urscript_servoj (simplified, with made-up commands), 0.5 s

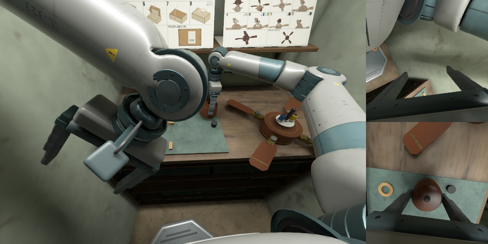R joints 87 41 -85 91 -93 92 149, 662 -267 76, 0 0 -100, -99 17 0, 94. L joints 130 4 -96 135 -39 102 -80, 276 147 290, 2 71 -70, 30 67 68, 128. Torso joints 709. Base. Camera 134 -17 554, 67 -13 -73, -19 -98 0
right: servoj([1.5100, 0.7238, -1.4899, 1.5812, -1.6157, 1.6100, 2.5963])
right: rq_move(67)
left: servoj([2.2764, 0.0738, -1.6703, 2.3626, -0.6873, 1.7775, -1.3894])
left: rq_move(0)
set_torso([0.709])
set_base([0.000, 0.000, 0.0000])

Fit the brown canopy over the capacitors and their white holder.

right: servoj([1.5664, 0.7520, -1.4650, 1.6085, -1.5761, 1.6680, 2.5622])
right: rq_move(74)
left: servoj([2.2769, 0.0733, -1.6698, 2.3634, -0.6865, 1.7765, -1.3883])
